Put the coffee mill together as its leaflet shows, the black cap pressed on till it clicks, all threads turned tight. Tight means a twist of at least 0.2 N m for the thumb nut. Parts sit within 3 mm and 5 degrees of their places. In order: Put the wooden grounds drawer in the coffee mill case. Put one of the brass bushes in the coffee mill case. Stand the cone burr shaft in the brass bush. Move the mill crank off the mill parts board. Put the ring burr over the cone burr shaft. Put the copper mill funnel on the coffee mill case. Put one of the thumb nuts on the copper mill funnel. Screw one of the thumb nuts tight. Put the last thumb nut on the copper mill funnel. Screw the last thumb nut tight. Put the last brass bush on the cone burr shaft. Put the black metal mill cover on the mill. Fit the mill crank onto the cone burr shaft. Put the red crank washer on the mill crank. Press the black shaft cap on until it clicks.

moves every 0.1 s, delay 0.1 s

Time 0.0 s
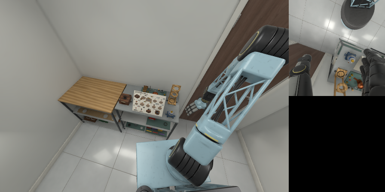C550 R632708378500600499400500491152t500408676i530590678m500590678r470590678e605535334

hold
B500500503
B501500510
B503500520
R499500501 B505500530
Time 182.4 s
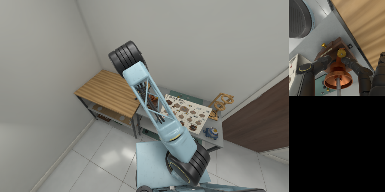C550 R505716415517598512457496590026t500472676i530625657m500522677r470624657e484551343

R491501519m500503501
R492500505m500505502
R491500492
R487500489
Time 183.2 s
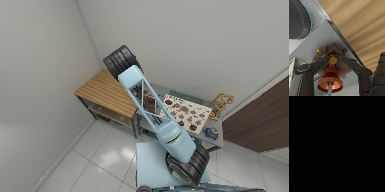C550 R496716417517598512457497590036t500466677i530625657m500525678r470624657e479555341

R505500485t500510498
R511499479t500508498
R510499480t500501500
R509500494t500497501
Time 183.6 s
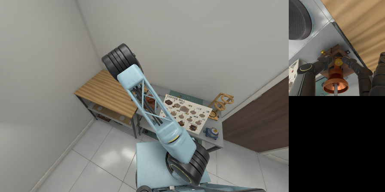C550 R498716411517598513457496590027t500476675i530625657m500526678r470624657e479552338

R510501506
R514501511m500495498
R518500508m500493498
R518500502t500499500m500491498
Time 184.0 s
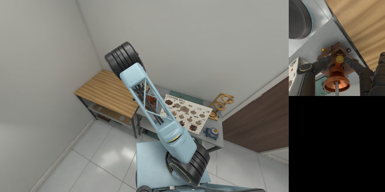C550 R502716412517598513456496590035t500473676i530625657m500531679r470624657e482551340

R515500500m500490498
R505500507m500490498
R495500517m500491498
R490500522m500497500
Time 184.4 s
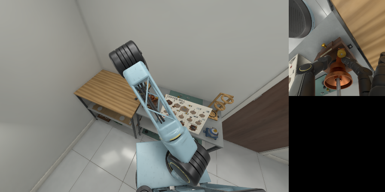C550 R505716415517598512457496590027t500472676i530625657m500523677r470624657e485551343

R490501518m500503501
R492500505e491505497
R492500493e491500492
R487500490m500502500
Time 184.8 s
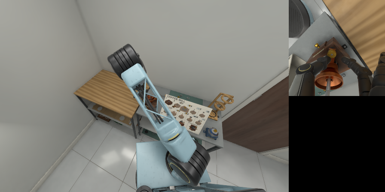C550 R502716420517598512457497590031t500470677i530625657m500524678r470624657e482555344

R483500492t500504499
R481500498t500506498
R483500500t500508498
R494500494t500510497
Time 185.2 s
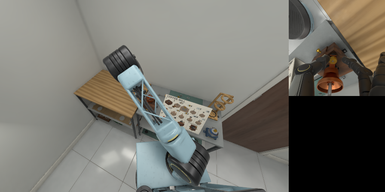C550 R496716417517598512457497590036t500466677i530625657m500525678r470624657e479555341

R505500487t500511497
R506499489t500508498
Rt500501500
Rt500497501
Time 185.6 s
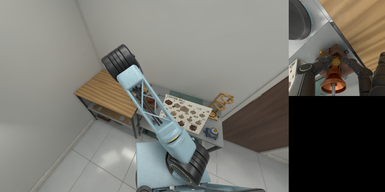C550 R496716413517598513457496590026t500476674i530625657m500525678r470624657e478553339

hold
R502500497t500497501
R505500489
R508500485
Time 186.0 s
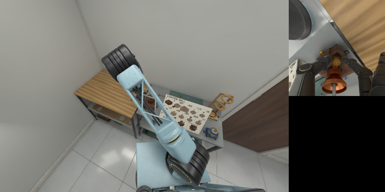C550 R497716412517598512457496590029t500473675i530625657m500525678r470625657e479553338

R509500495
R510500506
R514501510m500495499
R518500508m500494499
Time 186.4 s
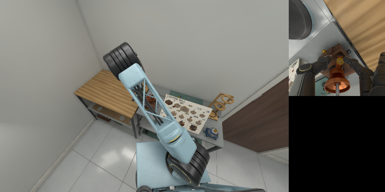C550 R500716411517598513456496590034t500473676i530625657m500530679r470624657e481551339

R519500502m500492498
R516500500m500490498
R505500508m500489498
R495500517m500491498
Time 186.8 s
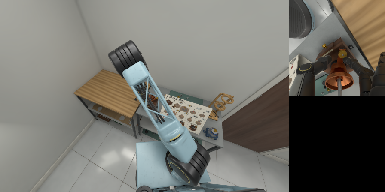C550 R506716413517598512457496590031t500473676i530625657m500527678r470624657e485551342

R490501522m500496499
R491501518m500502500
R492499505m500504501
R491499493m500504501
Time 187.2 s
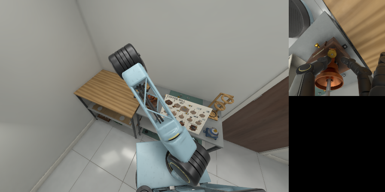C550 R503716420517598512457497590028t500470676i530625657m500522677r470624657e483555344

R487500490
R483500492t500504499
R481500498
R484500501t500508498
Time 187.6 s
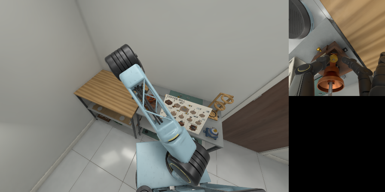C550 R498716417517598512456497590035t500467677i530625657m500525678r470624657e481554342

R494500494t500509498
R505500485t500510497e498494493
R511499479t500508498e501491492
R511499480t500501500e504491495
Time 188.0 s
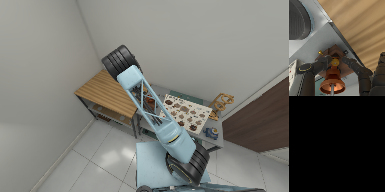C550 R497716413517598512457496590027t500474675i530625657m500525678r470625657e478554339

R509500494t500498501e505496501
R510501506t500496501e505501507
R514501510m500494499e507503509
R517501508m500493498e509501509
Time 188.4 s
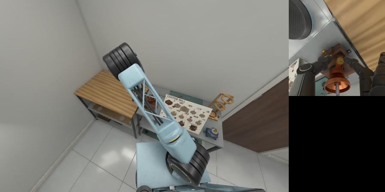C550 R500716411517598513456496590034t500473675i530625657m500531679r470625657e480552339

R518500502m500491498e510499507
R515500500m500490498e509498506
R506500507m500490497
R495500517m500491497
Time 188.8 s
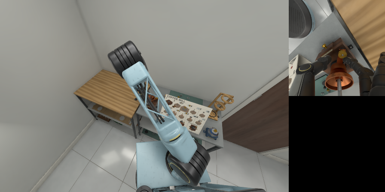C550 R506716413517598512457496590031t500472676i530625657m500526678r470624657e484551342

R490500522m500497499
R490501518m500503501
R492500505m500504502
R491500493t500501500
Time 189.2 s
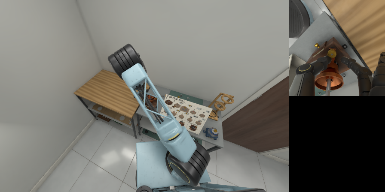C550 R502716421517598512457497590029t500470676i530625657m500523677r470625657e483555344

R487500490m500502501
R483500492t500504499
R481500498t500506499
R484500500t500508498
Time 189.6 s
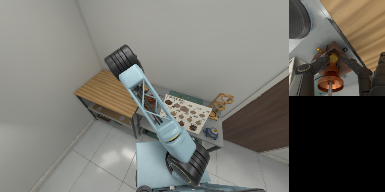C550 R498716417517598512457497590035t500466677i530625657m500525678r470624657e480555342

R494500494t500510498
R504500487t500511498
R506499489t500509498
R502499495t500501500
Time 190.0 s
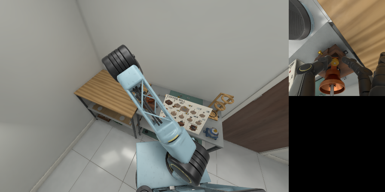C550 R496716414517598512457496590027t500475676i530625657m500525678r470624657e478554339

Rt500497501
Rt500496501
R502500498
R505500490
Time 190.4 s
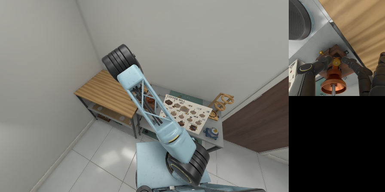C550 R496716413517598512457496590028t500474676i530625657m500525678r470625657e479553339

R508500485
R509499494
R510500506
R514501511m500494498
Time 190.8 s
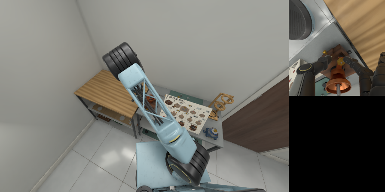C550 R499716410517598513456496590034t500473676i530625657m500530679r470625657e480551338

R518501508m500493498
R518500502m500492498
R515500500m500490498
R505500507m500490497
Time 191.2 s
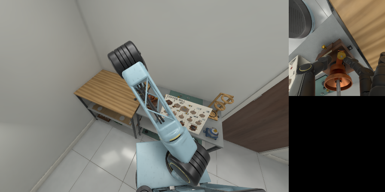C550 R505716413517598512457496590034t500473676i530625657m500530679r470625657e484551342

R495500516m500492498
R490500522m500498499
R490501518m500503501
R492500505m500504501e491505497
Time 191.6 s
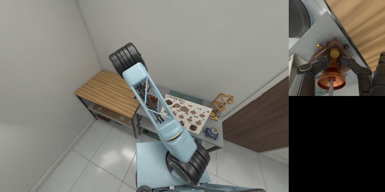C550 R503716420517598512457496590025t500473676i530625657m500521677r470625657e484554344

R491500493e490500492
R487500490t500502499
R483500492
R482500498t500506498
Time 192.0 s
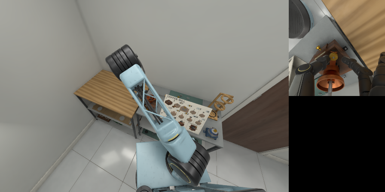C550 R499717418517598512456497590034t500467677i530625657m500525678r470624657e481555343

R483500500t500508498
R494500494t500510498
R505500485t500511498
R511499479t500508498
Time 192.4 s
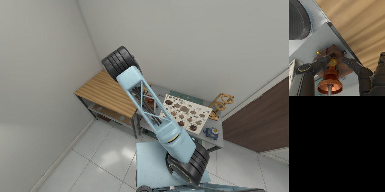C550 R496717415517598512457496590030t500472676i530625657m500525678r470625657e478555339

R510499480t500501500
R509500494t500497501
R510501506
R514501510
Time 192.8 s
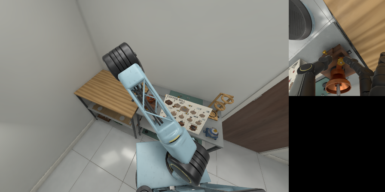C550 R499716410517598513456496590032t500474676i530625657m500530679r470625657e480551338

R518501508m500494499
R519500502t500499500m500492499
R516500500m500490499
R504500507m500489498
